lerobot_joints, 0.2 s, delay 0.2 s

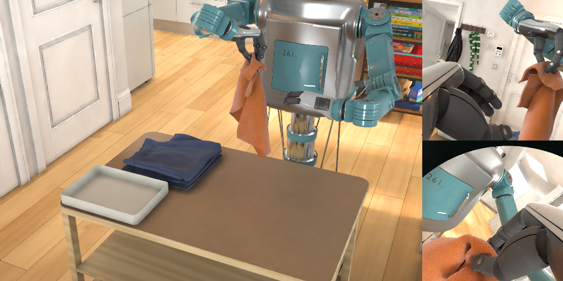R joints 96 9 -64 44 134 -115 -82, 447 -51 1262, -26 22 -94, -72 60 35, 3, tips 23 34 125, 20 55 127, 4 48 124. L joints 63 19 -23 49 115 -93 -20, 524 110 1178, -59 -71 -40, -61 71 -36, 25, tips 15 -27 125, 21 -67 125, 4 -67 125. Torso joints 398. Base. Camera 1956 509 1829, -80 -38 -47, -43 90 0
{"right_j1.pos": 96.2, "right_j2.pos": 9.3, "right_j3.pos": -64.2, "right_j4.pos": 44.2, "right_j5.pos": 134.4, "right_j6.pos": -115.1, "right_j7.pos": -81.8, "right_grip.pos": 3, "right_thumb_x.pos": 22.7, "right_thumb_y.pos": 33.8, "right_thumb_z.pos": 125.4, "right_index_x.pos": 20.3, "right_index_y.pos": 55.3, "right_index_z.pos": 126.9, "right_middle_x.pos": 4.5, "right_middle_y.pos": 47.7, "right_middle_z.pos": 124.1, "left_j1.pos": 62.6, "left_j2.pos": 18.8, "left_j3.pos": -23.4, "left_j4.pos": 48.5, "left_j5.pos": 114.9, "left_j6.pos": -93.1, "left_j7.pos": -19.6, "left_grip.pos": 26, "left_thumb_x.pos": 15.2, "left_thumb_y.pos": -26.8, "left_thumb_z.pos": 124.5, "left_index_x.pos": 21.2, "left_index_y.pos": -67.0, "left_index_z.pos": 125.5, "left_middle_x.pos": 4.2, "left_middle_y.pos": -67.2, "left_middle_z.pos": 125.2, "t1.pos": 397.6, "forward.pos": 0.0, "left.pos": 0.0, "turn_left.pos": 0.0}

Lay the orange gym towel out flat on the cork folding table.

{"right_j1.pos": 96.3, "right_j2.pos": 9.3, "right_j3.pos": -64.2, "right_j4.pos": 44.1, "right_j5.pos": 134.4, "right_j6.pos": -115.2, "right_j7.pos": -81.9, "right_grip.pos": 0, "right_thumb_x.pos": 16.9, "right_thumb_y.pos": 50.8, "right_thumb_z.pos": 119.8, "right_index_x.pos": 19.8, "right_index_y.pos": 40.9, "right_index_z.pos": 122.4, "right_middle_x.pos": 4.7, "right_middle_y.pos": 46.0, "right_middle_z.pos": 123.5, "left_j1.pos": 59.9, "left_j2.pos": 11.1, "left_j3.pos": -22.8, "left_j4.pos": 43.7, "left_j5.pos": 117.7, "left_j6.pos": -90.5, "left_j7.pos": -13.1, "left_grip.pos": 27, "left_thumb_x.pos": 15.3, "left_thumb_y.pos": -26.7, "left_thumb_z.pos": 124.7, "left_index_x.pos": 21.2, "left_index_y.pos": -66.9, "left_index_z.pos": 125.7, "left_middle_x.pos": 4.2, "left_middle_y.pos": -67.0, "left_middle_z.pos": 125.5, "t1.pos": 397.6, "forward.pos": -0.1, "left.pos": 0.0, "turn_left.pos": 0.0}
